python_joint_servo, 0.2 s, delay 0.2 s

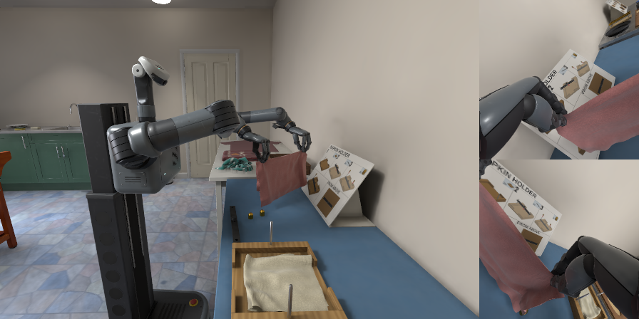R joints 109 17 -85 99 67 -111 125, 505 128 245, 20 -19 -96, 86 -43 26, 0, tips 17 32 123, 23 46 123, 6 47 125, -13 48 121. L joints 72 75 -60 71 122 -51 -34, 721 347 245, 20 -20 -96, -75 59 -28, 0, tips 15 -35 125, 24 -48 124, 6 -50 126, -13 -48 121. Torso joints 601. Base. Camera 460 -875 502, -6 97 -25, 100 6 0
right.servo_j([1.900, 0.288, -1.484, 1.735, 1.174, -1.934, 2.179])
right.gripper.move(0.000)
right.move_thumb(0.017, 0.032, 0.123)
right.move_index(0.023, 0.046, 0.123)
right.move_middle(0.006, 0.047, 0.125)
right.move_ring(-0.013, 0.048, 0.121)
left.servo_j([1.255, 1.304, -1.044, 1.238, 2.123, -0.891, -0.597])
left.gripper.move(0.000)
left.move_thumb(0.015, -0.035, 0.125)
left.move_index(0.024, -0.048, 0.124)
left.move_middle(0.006, -0.050, 0.126)
left.move_ring(-0.013, -0.048, 0.121)
torso.move(0.601)
base.move(0.000, 0.000, 0.000)

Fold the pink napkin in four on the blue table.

right.servo_j([1.899, 0.292, -1.483, 1.741, 1.175, -1.931, 2.174])
right.move_thumb(0.021, 0.061, 0.111)
right.move_index(0.022, 0.029, 0.115)
right.move_middle(0.006, 0.038, 0.119)
left.servo_j([1.254, 1.307, -1.046, 1.240, 2.118, -0.886, -0.596])
left.move_thumb(0.021, -0.073, 0.107)
left.move_index(0.022, -0.030, 0.115)
left.move_middle(0.006, -0.038, 0.119)
